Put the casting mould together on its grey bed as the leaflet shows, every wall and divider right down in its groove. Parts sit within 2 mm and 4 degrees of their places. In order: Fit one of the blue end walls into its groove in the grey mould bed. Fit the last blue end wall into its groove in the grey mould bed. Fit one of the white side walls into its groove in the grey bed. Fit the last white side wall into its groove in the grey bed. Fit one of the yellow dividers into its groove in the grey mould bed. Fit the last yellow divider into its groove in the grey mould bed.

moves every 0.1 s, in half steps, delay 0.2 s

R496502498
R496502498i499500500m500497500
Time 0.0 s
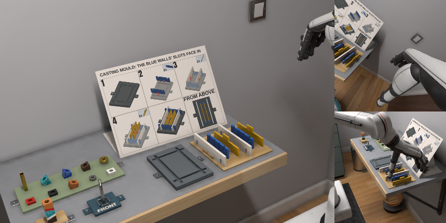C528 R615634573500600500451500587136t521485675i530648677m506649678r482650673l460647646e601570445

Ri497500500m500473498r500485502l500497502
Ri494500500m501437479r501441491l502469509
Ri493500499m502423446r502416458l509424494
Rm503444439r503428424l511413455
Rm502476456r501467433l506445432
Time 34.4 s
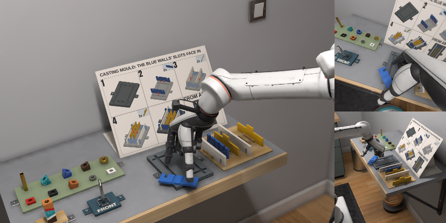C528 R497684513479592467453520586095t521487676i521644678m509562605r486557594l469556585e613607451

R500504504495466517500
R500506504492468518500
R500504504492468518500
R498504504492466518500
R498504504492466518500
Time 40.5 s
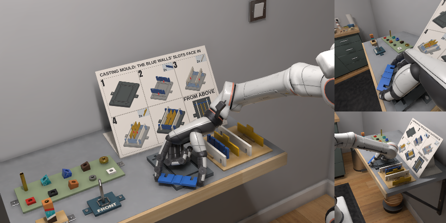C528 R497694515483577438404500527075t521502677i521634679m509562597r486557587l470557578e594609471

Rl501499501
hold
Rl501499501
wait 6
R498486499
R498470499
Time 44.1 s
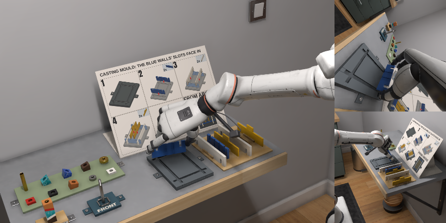C528 R490684543469579554409492459075t521502677i522634679m509562593r486557584l470556578e607607455

R496510516527490503500
R496514509521492502500
R498518506513494501500
R497514501506498501500
hold
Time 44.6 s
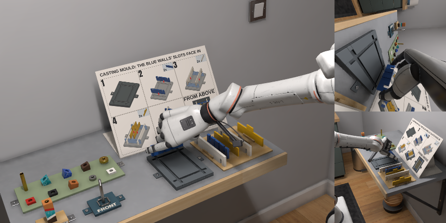C528 R489686547462564567413500451075t521502677i522634679m509562593r486557584l470556578e607607454

hold
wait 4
R498504499
R500504500501502498500
R500504500
R498504499
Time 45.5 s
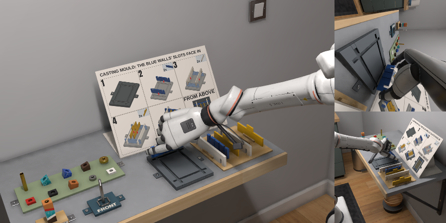C528 R489686547462564567413501451075t521502677i522634679m509562593r486557584l470556578e607607454

R498506499
R498508499
R498510499
R498510499
R499510497
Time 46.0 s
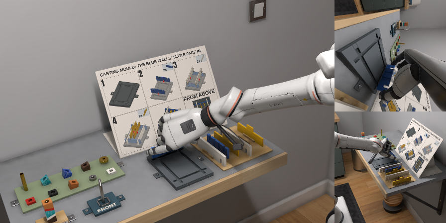C528 R490687548463564568413501451075t521502677i522634679m509562593r486557584l470556578e606607455

hold
R496506498
hold
R496506498
R499504497
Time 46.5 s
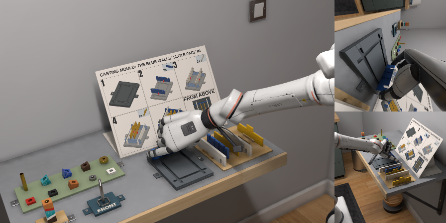C528 R489689548463564568413501451075t521502677i522634679m509562593r486557584l470556578e606607455

R499506497
hold
R498506499
R498506499
R496506498
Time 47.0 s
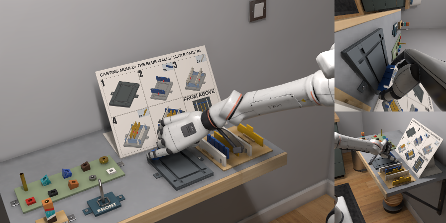C528 R490690548463564568413501451075t521502677i522634679m509562593r486557584l470556578e606607455

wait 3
Rt500506501i500494501l500500501
Rt500501500i500499500l500500501
Rt500499500i500501500l501500500
Rt500499500i500502500l501500500
Rt500498500i500502500
Rt500497500i500502500
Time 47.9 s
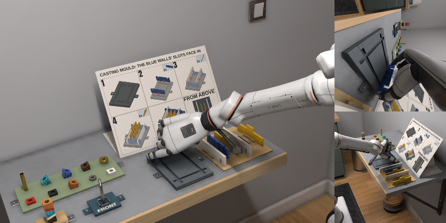C528 R489690548463564568413501451079t520499677i521636678m509562593r486557584l470555578e606607455

Rt500490500i500508499m500500505r500499503l500500502
Rt501489500i500509499m500500508
Ri500506499m500500509r499501506l500500502
Rm500500507r499501505l500500502
Rr500501505l500500502
Rr500500503l501500502
R499494497i500502499m500500501r500500503l501500503
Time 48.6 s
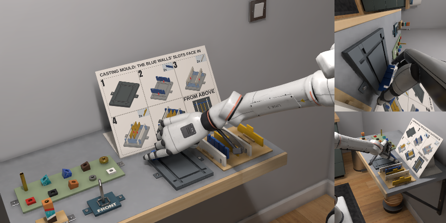C528 R489690548463564568413501451094t522488676i521644678m509562604r486557590l469555581e606607456

R499482497
R498464499
R498448499
R501444498496504498500
R507454499493510501500
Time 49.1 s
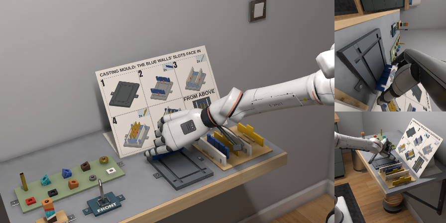C528 R490685548463564568413501451092t521487676i521640679m509562605r486557593l470555584e608607453

R513474501488518502500
R519488502483526504500
R522496500481532505500
R523498501480532507500
R523498501480532507500
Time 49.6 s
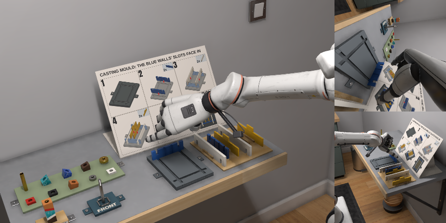C528 R493676548470569566407496463092t521487676i521640679m509562605r486557593l470555584e611607450

R524500499481532505500
R522498499481532505500
R522498500481532505500
R523498501481532505500
R523500501481532505500
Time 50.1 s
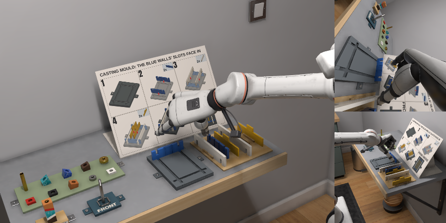C528 R502676549485581557401485497092t521487676i521640679m509562605r486557593l470555584e615608447

R523498501481534505500
R523500501480534502500
R525500502480532502500
R525500502481532505500
R525500502481532505500
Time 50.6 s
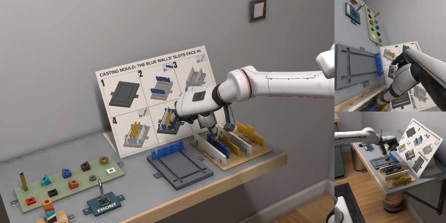C528 R510676550496590543406482529092t521487676i521640679m509562605r486557593l470555584e616608445

R525500502481534503500
R524502504481532503500
R526502505481532505500
R527502503479532504500
R527500503479532504500
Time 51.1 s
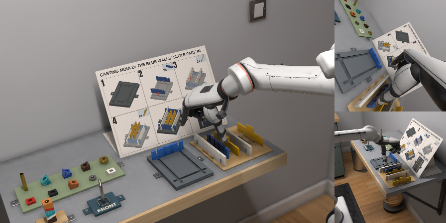C528 R519676551501597526420485559092t521487676i521640679m509562605r486557593l470555584e616608445

R526502505481532503500
R526504505481532503500
R523508501481528503500
R521518502486522503500
R513528501491516501500
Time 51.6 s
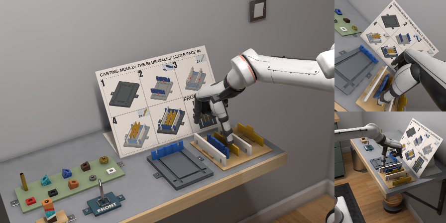C528 R527676552501600506443495582092t521487676i521640679m509562605r486557593l470555584e615608445

R504534500496508500500
R499530497498502499500
hold
hold
hold
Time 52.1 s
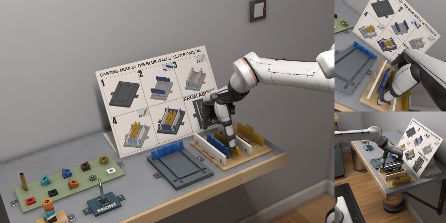C528 R530682552499600500451500587092t521487676i521640679m509562605r486557593l470555584e614608446

hold
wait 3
R498520499
R497536501501502498500
R497540501
R496532498
